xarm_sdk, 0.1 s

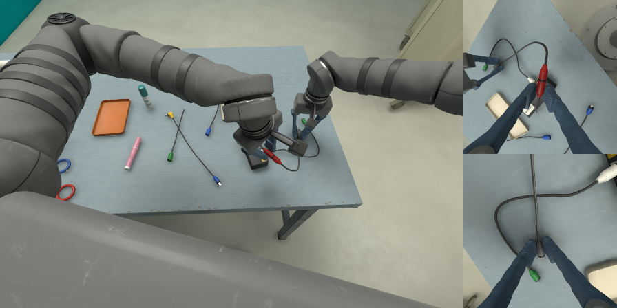R 588 -97 14, 0 0 -100, -13 99 0, 12. L 406 7 137, 28 -20 -94, -78 52 -35, 13. Camera 86 18 612, 51 13 -85, 25 -97 0
right.set_servo_cartesian([587.7, -96.6, 14.2, 180.0, -0.2, -172.3])
right.set_gripper_position(81)
left.set_servo_cartesian([405.8, 6.8, 137.2, -159.8, -0.4, -123.7])
left.set_gripper_position(90)

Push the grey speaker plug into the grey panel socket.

right.set_servo_cartesian([587.7, -96.7, 14.2, 180.0, -0.2, -172.3])
right.set_gripper_position(0)
left.set_servo_cartesian([395.2, -2.7, 135.5, -163.5, -3.8, -111.5])
left.set_gripper_position(2)
